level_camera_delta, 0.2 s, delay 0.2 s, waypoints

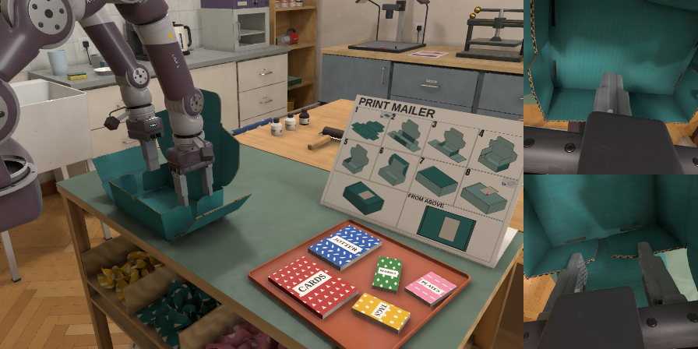R -162 438 866, 2 100 2, 73 -3 68, 58. L -285 409 977, 12 99 -10, 69 -15 -71, 0. Base. Camera 524, -1 41 91, 100 2 0

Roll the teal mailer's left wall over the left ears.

R501507500500499501501 L420467562511500512500 B500500500
